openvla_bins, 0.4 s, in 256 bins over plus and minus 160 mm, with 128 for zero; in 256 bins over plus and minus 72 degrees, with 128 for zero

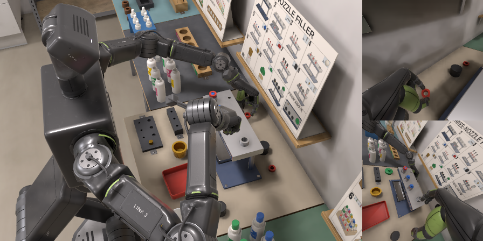R 103 44 1083, 5 68 73, 56 -63 54, 72, tips 15 3 125, 24 90 126, 6 90 126, -10 40 66, -22 39 59. L 259 -30 1508, 2 95 31, -100 0 8, 11, tips 15 -28 124, 15 -63 126, 6 -45 63, -10 -41 57, -21 -41 52. Base. Camera 1151, -5 -67 -74

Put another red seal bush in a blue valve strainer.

127 128 128 128 128 128 193 128 128 128 128 128 128 128 128 128 128 128 128 128 128 128 73 75 103 128 124 123 0 128 127 127 128 130 127 128 128 130 128 127 128 128 127 128 128 128 128
